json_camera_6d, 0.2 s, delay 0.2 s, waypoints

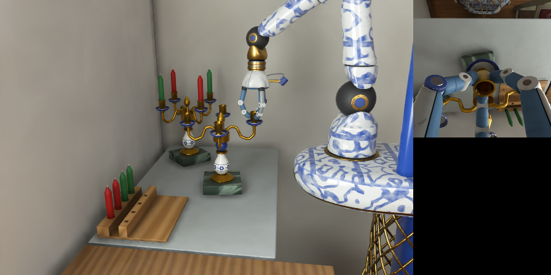R 164 -78 1289, 0 97 23, -65 17 -74, 20, tips 0 -15 144, 15 12 145, -17 10 146. Base. Camera 1395, -3 -95 -30
{"arm": {"position": [0.164, -0.078, 1.289], "rotation": [0.759, 0.155, -0.632, -0.651, 0.175, -0.739], "gripper": 0.020, "thumb": [0.000, -0.015, 0.144], "index": [0.015, 0.012, 0.145], "middle": [-0.017, 0.010, 0.146]}, "base": [0.000, 0.000, 0.000]}

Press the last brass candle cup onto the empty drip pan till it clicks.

{"arm": {"position": [0.168, -0.073, 1.290], "rotation": [0.761, 0.193, -0.620, -0.647, 0.151, -0.747], "gripper": 0.019, "thumb": [0.000, -0.016, 0.144], "index": [0.015, 0.013, 0.145], "middle": [-0.018, 0.010, 0.146]}, "base": [0.000, 0.000, 0.000]}
